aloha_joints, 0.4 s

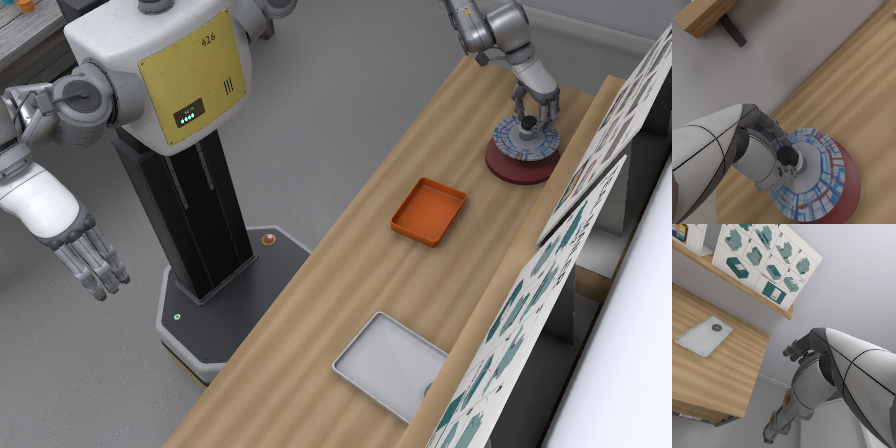R joints 58 116 -28 110 -71 77 -157, 443 -409 496, 0 0 -100, 100 0 0, 104, tips 9 -10 133, 25 112 135, 7 113 135, -11 113 131. L joints 29 95 -52 110 62 -33 40, 575 542 124, -1 0 -100, -100 5 1, 27, tips 15 -31 134, 25 -73 136, 7 -74 135, -11 -67 131. Torso joints 729. Base. Camera 1070 -522 1187, -46 41 -78, 73 68 -7
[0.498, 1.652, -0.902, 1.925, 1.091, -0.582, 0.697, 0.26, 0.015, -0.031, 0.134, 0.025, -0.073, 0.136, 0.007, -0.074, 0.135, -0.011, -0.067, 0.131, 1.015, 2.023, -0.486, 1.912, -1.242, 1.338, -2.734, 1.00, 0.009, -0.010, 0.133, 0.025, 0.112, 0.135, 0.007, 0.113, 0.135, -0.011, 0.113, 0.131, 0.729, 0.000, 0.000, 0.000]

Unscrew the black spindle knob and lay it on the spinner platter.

[0.475, 1.512, -0.813, 2.009, 0.708, -1.172, 1.572, 0.11, 0.017, -0.053, 0.126, 0.023, -0.057, 0.131, 0.007, -0.064, 0.132, -0.011, -0.068, 0.132, 1.015, 2.022, -0.486, 1.912, -1.244, 1.339, -2.733, 1.00, 0.009, -0.010, 0.133, 0.025, 0.112, 0.135, 0.007, 0.113, 0.135, -0.011, 0.113, 0.131, 0.729, 0.000, 0.000, 0.000]
